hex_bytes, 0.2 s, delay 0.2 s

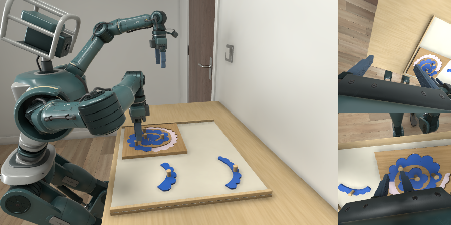R -124 389 780, -1 100 -4, -27 4 96, 31. L -48 186 1162, 0 100 0, 25 0 -97, 110. Base. Camera 460, -1 36 93, 100 3 0

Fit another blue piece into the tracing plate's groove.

74459980B7DF7E17F4B6B800800800800800800000800800800
